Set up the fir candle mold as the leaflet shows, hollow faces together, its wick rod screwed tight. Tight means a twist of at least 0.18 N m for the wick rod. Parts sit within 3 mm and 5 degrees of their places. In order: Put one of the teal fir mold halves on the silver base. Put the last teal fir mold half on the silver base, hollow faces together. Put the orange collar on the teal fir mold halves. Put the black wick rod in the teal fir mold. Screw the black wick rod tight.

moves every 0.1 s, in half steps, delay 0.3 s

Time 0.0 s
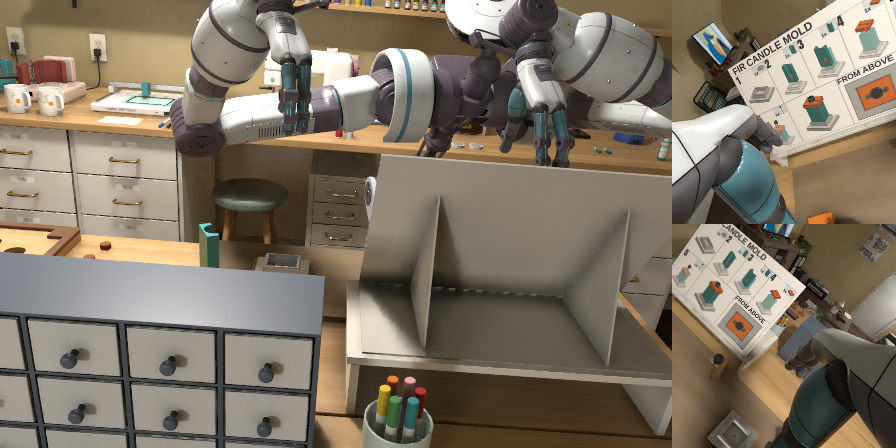C524 R485557502500600499524499403119t521487652i530630654m506630655e426587582 L592569500501600500476500597119t521514652i530370654m506370654e694551532

hold
B500499499
B499495497
B498490494
B497485491
B497481488
B496477485
B495474483
B494471481
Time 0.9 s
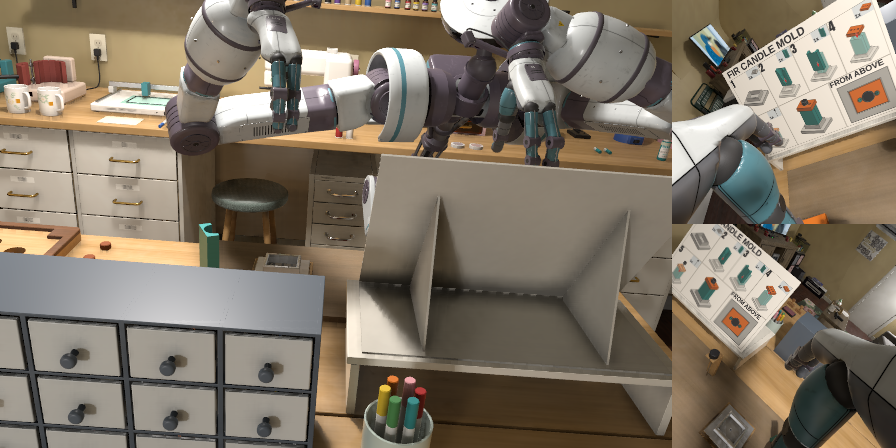C524 R479557504500600499522499402119t521487652i530630654m506630655e421587584 L586569500500600500478500597119t521514652i530370654m506370654e689551530

B493468479
B493465478
B493464477
B493463476
B492463476
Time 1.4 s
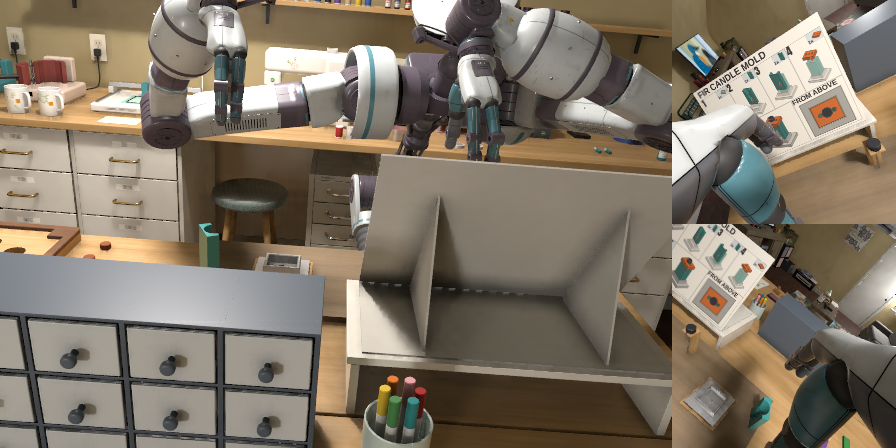C524 R454557511500600499515499401119t521487652i530630654m506630655e402587595 L561569500500600500484500599119t521514652i530370654m506370654e665551523

B492464477
B493465477
B494466478
B494468479
B494471481
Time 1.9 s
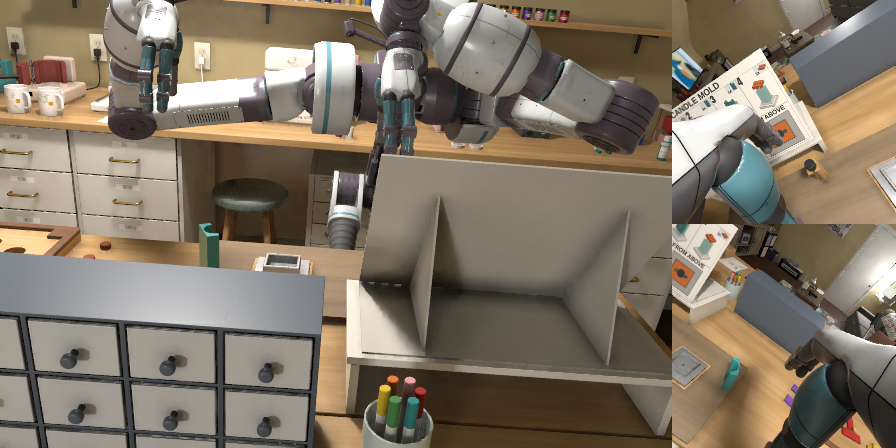C524 R422557523500600499507499400119t521487652i530630654m506630655e377587611 L527569502501600500493500600119t521514652i530370654m506370654e633551516

B495474483
B496478486
B497482489
B497487492
B498492494
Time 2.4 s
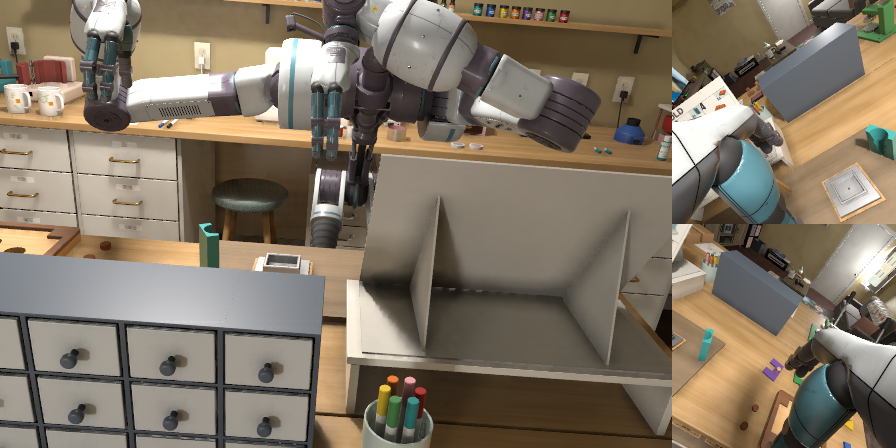C524 R397557534500600499500499400119t521487652i530630654m506630655e358588627 L501569506501600500500500600119t521514652i530370654m506370654e606551512

B499496497
hold
hold
hold
hold
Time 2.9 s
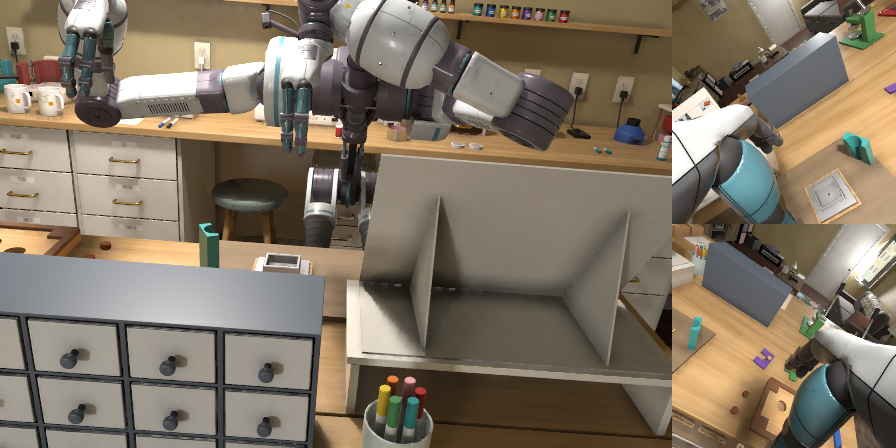C524 R385557540500600499496499400119t521487652i530630654m506630655e351588633 L488569509501600500504500600119t521514652i530370654m506370654e595551511

hold
E505500
E526500
E557501
E591502
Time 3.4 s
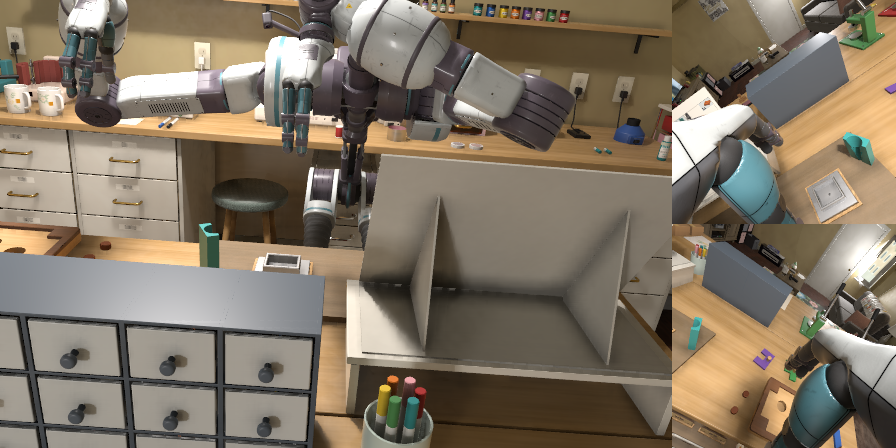C524 R386557540500600499496499400119t521487652i530630654m506630655e351587633 L488569509501600500504500600119t521514652i530370654m506370654e595551511

E614502
E621502
E609502
E582501
hold
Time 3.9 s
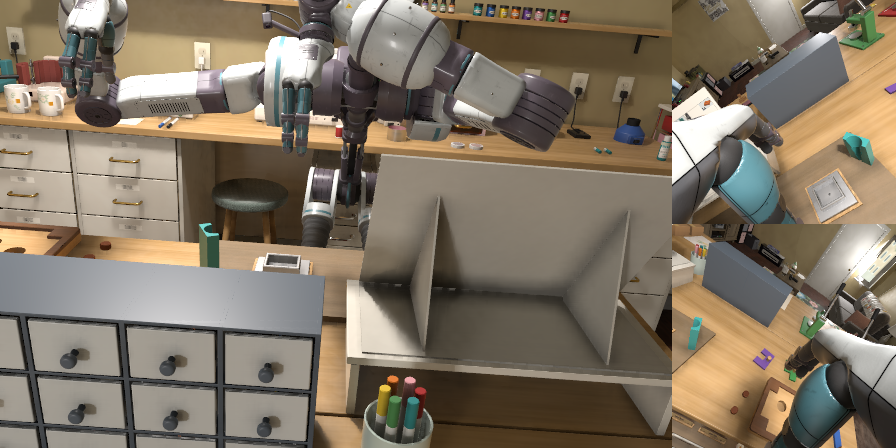C524 R386557540500600499496499400119t521487652i530630654m506630655e351587633 L488569509501600500504500600119t521514652i530370654m506370654e595551511

hold
hold
hold
hold
hold
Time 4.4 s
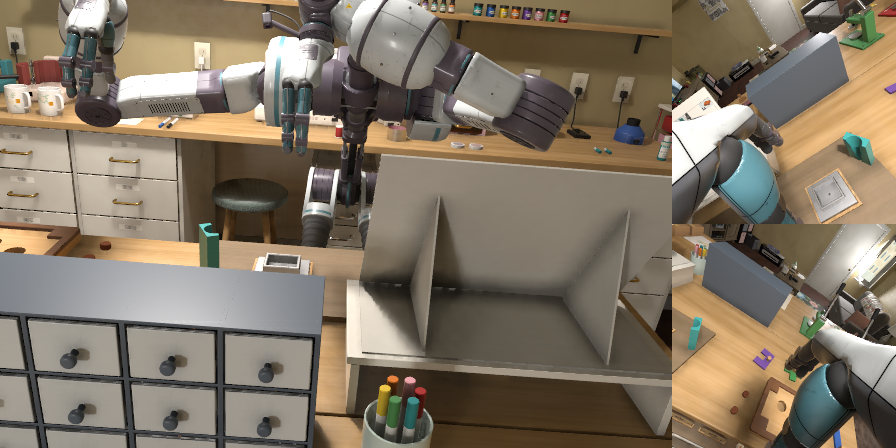C524 R386557540500600499496499400119t521487652i530630654m506630655e351587633 L488569509501600500504500600119t521514652i530370654m506370654e595551511

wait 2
Li498500500m500515500
Li495500500m500548488
Li493500499m502569459
Li494500499m503556442
Lm503526453
hold
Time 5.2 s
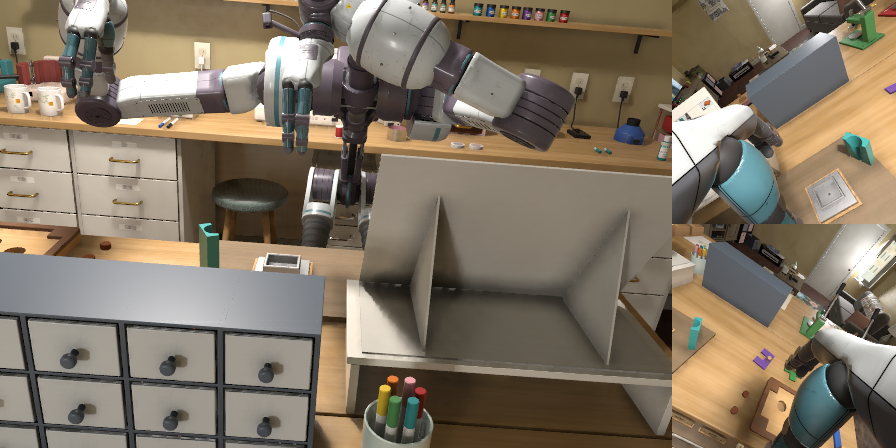C524 R386557540500600499496499400119t521487652i530630654m506630655e351587633 L488569509501600500504500600113t521514652i528371654m506390653e595551511

hold
hold
hold
L504502500i500502501
L520508501500506500500t500497501i500511502e532488509
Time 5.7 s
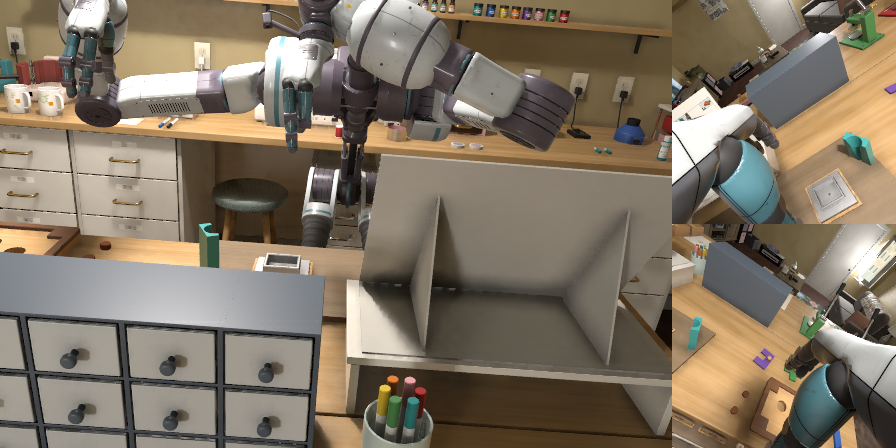C524 R386557540500600499496499400119t521487652i530630654m506630655e351587633 L488569509501600500504500600086t521514652i522371653m509445593e595551511

L542514501500514500500t500493501i500514502e569484518
L570520504500530500500t500490501i500514501e607510527
L592530505500546502500t500489501i500511500e639546540
L604536503500556502500t500490500i500510500
L608538503500560500500t500490500i500504500
L608538503502562500500t500489500i500504500
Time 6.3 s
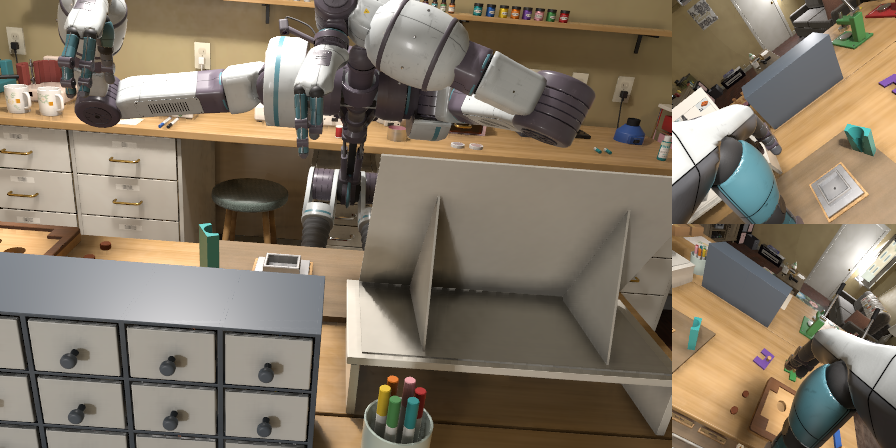C524 R385557540500600499496499400119t521487652i530630654m506630655e351587633 L496572509501600500515500599072t522507653i522385655m509445593e609550515

L608538503502562500500t500498500i500504500m500500499
L610536503502562502500t500491500i501514499m500500497
L610538503502562502500t500499500i499500500m500501500e613550609
L608538503502562500500t499500500i499497500m500500501e597540605
L608538503502562500500t499500500i499493500e579532598
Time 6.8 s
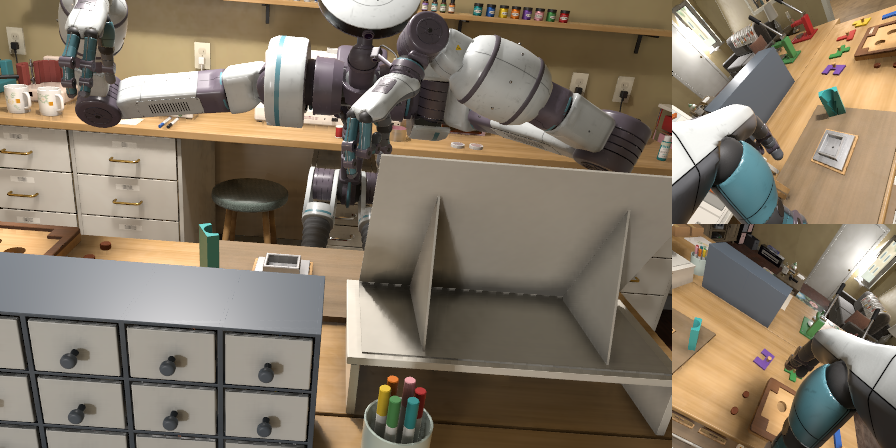C524 R386557540500600499496499400119t521487652i530630654m506630655e351588633 L525582510501600499565500576052t522492653i522395655m509445593e649570534

L608538501502560500500t500499500e563526590
L606538501502560500500e546524573
L598534503502556498500e530526553
L586530503502548498500
L570524500502540498500
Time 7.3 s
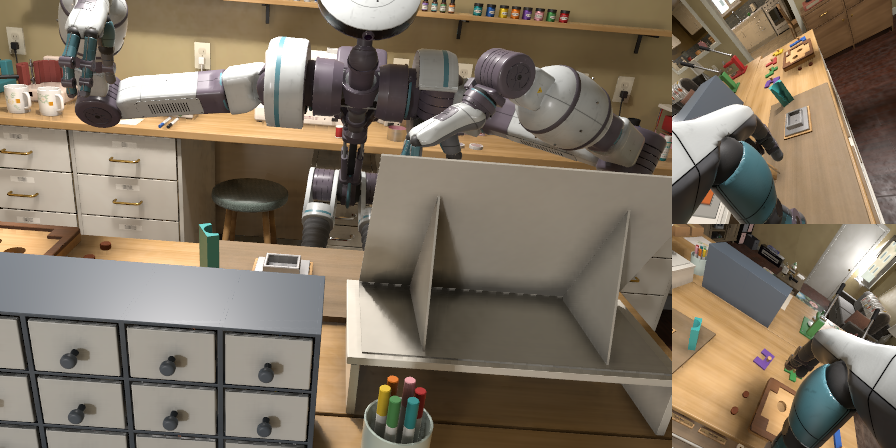C524 R386557540500600499496499400119t521487652i530630654m506630655e351588633 L554592511500600499596500527049t521490654i521396654m509445593e674580562

L554520502502532498500
L536514501502518498500
L522508501
L512504500
hold
